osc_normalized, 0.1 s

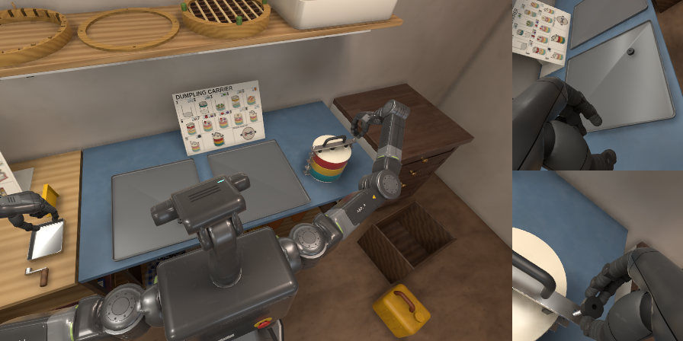R 442 -725 224, 0 0 -100, 100 -6 0, 19, tips 15 28 124, 24 62 126, 6 62 125, -10 43 56, -22 42 51. L 368 444 272, 0 0 -100, -34 94 0, 18, tips 15 -23 124, 15 -70 125, 6 -44 74, -10 -40 66, -22 -40 59. Base. Camera -168 30 985, 57 -26 -78, -36 -93 5

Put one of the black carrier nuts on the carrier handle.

[0.000, 0.002, -0.014, 0.000, 0.000, 0.000, 0.91, 0.000, 0.000, 0.000, 0.000, 0.000, 0.000, 0.000, 0.000, 0.000, 0.000, 0.000, 0.000, 0.000, 0.000, 0.000, 0.000, 0.000, 0.000, 0.000, 0.000, 0.000, 0.62, 0.000, 0.000, 0.000, 0.000, 0.000, 0.000, 0.000, 0.000, 0.000, 0.000, 0.000, 0.000, 0.000, 0.000, 0.000, 0.000, 0.000, 0.000]
